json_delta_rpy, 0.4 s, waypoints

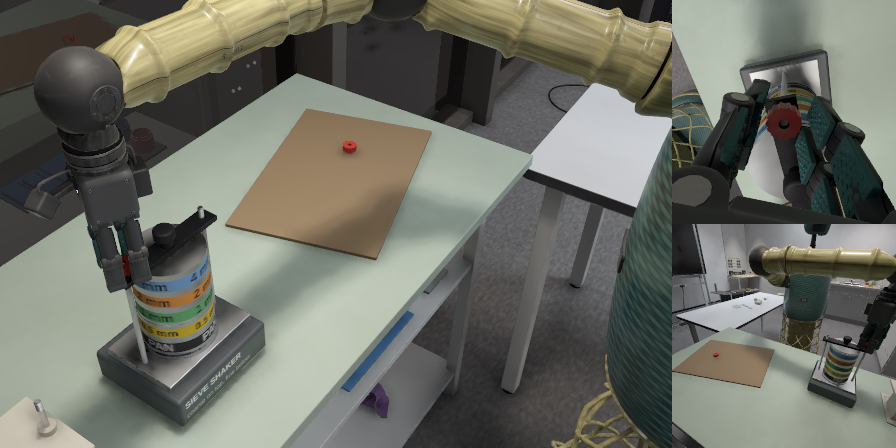R 756 268 251, -1 0 -100, 75 -66 0, 36. Base. Camera 274 795 860, 28 -72 -64, -93 -37 1

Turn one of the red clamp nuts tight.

{"arm": {"position": {"x": 0.0, "y": -0.1, "z": 0.0}, "rotation": {"roll": 0.0, "pitch": 0.0, "yaw": 0.1}, "grip": 0.18}, "base": {"forward": 0.2, "left": 0.0, "turn_left": 0.0}}
